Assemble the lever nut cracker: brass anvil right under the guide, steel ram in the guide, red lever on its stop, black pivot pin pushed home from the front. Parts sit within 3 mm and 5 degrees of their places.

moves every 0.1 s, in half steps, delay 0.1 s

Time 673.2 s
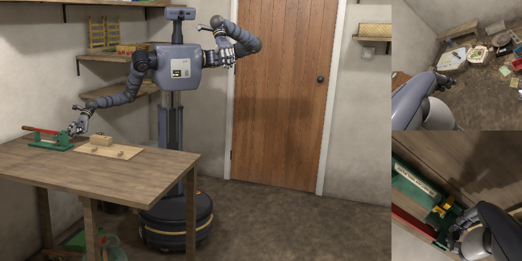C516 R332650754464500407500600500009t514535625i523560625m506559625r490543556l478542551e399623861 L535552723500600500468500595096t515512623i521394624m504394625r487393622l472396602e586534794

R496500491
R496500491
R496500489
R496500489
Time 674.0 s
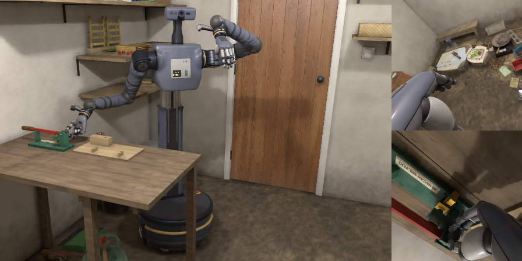C516 R331650750464500407500600500009t515535624i524560625m505558625r490543556l478542551e397625858 L535552723500600500468500595096t515512623i521394624m504394625r487393622l472396602e586534794

R503500508
R505500516
R507500521
R509498522499502502500
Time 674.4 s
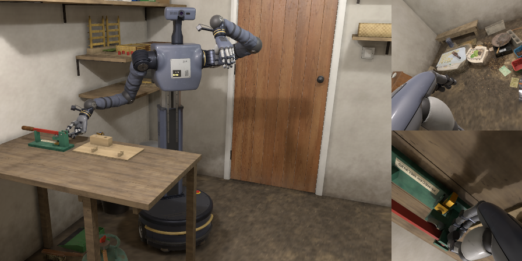C516 R331650752464500407500600500008t515536624i524560625m505558625r490543556l478542551e398624859 L535552723500600500468500595096t515512623i521394624m504394625r487393622l472396602e586534794

R510500525
R509500522
R509500522t502519493i497490496
R509500522e510488521
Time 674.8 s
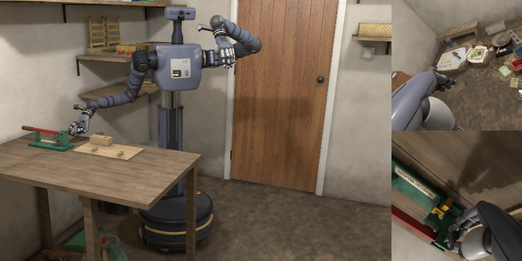C516 R333650757463500407499600500008t515536624i524560625m505558625r490543556l478542551e401623863 L535552723500600500468500595096t515512623i521394624m504394625r487393622l472396602e586534794

R509500522500502500500e510488521
R508500520e512490517
R505500512e507494508
Re503498504
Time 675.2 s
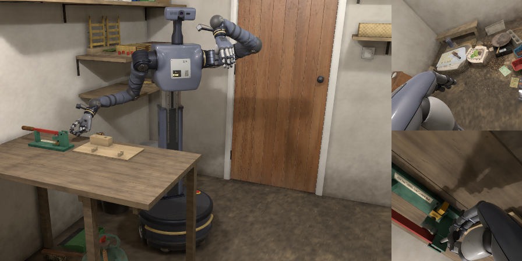C516 R335650762463500407499600500009t515535624i523560625m505558625r490543556l478542551e404621868 L535552723500600500468500595096t515512623i521394624m504394625r487393622l472396602e585534794

R500500500
hold
hold
R500498500503498499500
R498498499505494498500
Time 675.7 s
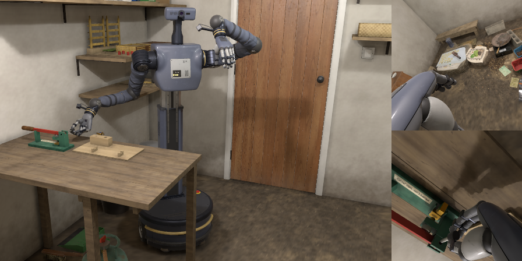C516 R335650762463500407499600500009t515535624i523560625m505558625r490543556l478542551e404620868 L535552723500600500468500595096t515512623i521394624m504394625r487393622l472396602e585534794

R497498496506494496500
R497498496506494496500
R498498499505494498500
R499498497505496498500
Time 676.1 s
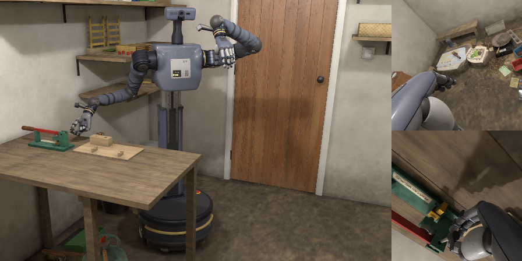C516 R335650762467505406501600505009t515535624i523560625m505558625r490543556l478542551e400618868 L535552723500600500468500595096t515512623i521394624m504394625r487393622l472396602e585534794

R496498494503498499500
R496498491500498500500
R496500489
R496500489
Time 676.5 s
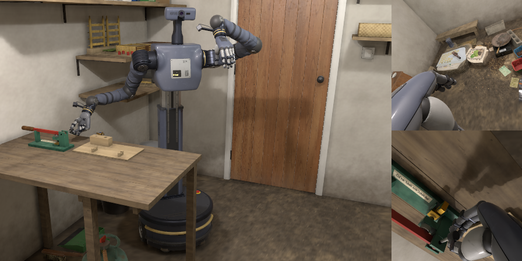C516 R335650761469507405501600507009t515535624i523560625m505558625r490543556l478542551e397618868 L535552723500600500468500595096t515512623i521394624m504394625r487393622l472396602e585534794

R496500489
R495500488
R495500488
R496500489
